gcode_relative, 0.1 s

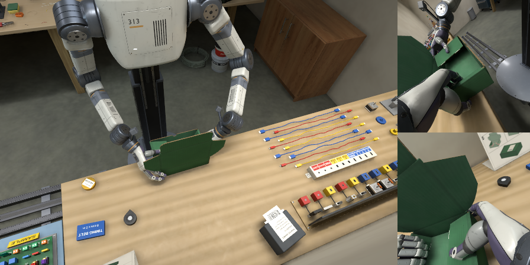R 379 -49 60, 22 86 -46, 93 -33 -18, 96, tips 16 -9 122, 21 97 127, 4 106 125, -13 107 121, -29 105 102. L 338 155 25, 0 -5 -100, 3 100 -5, 41, tips 15 -26 124, 21 -82 125, 4 -82 125, -13 -79 122, -27 -74 109. Base. Camera 874 -139 1002, -52 26 -81, 35 93 7

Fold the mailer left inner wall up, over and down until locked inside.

T1 G91 G1 X0.0 Y0.0 Z0.0 A0.0 B0.0 C0.0 S94.7
T2 G91 G1 X-0.4 Y1.4 Z-0.7 A0.2 B-0.1 C0.0 S38.5
T2 M100 (thumb) 0.1 -1.6 0.0
